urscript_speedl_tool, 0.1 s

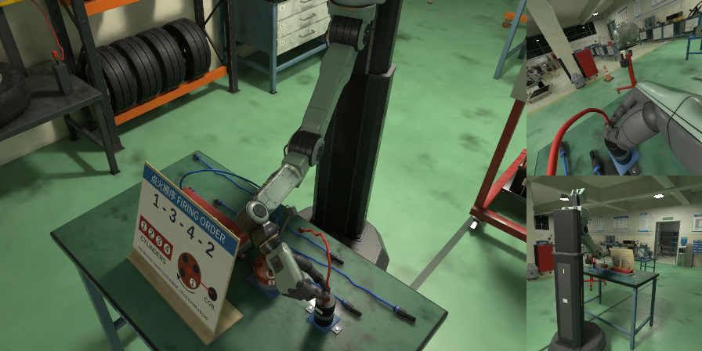R 144 980 709, 78 62 -5, -8 1 -100, 2, tips 21 42 148, 21 71 150, 8 54 76, -14 52 67. Base. Camera 1920, -1 64 77, 100 1 0

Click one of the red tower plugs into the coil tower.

speedl(in_tool([0.007, 0.004, -0.008, 0.00, 0.00, 0.00]), a=5)
rq_move(255)
set_thumb([0.000, 0.000, 0.000])
set_index([0.000, 0.000, 0.000])
set_middle([0.000, 0.000, 0.000])
set_ring([0.000, 0.000, 0.000])
set_base([0.000, 0.000, 0.00])
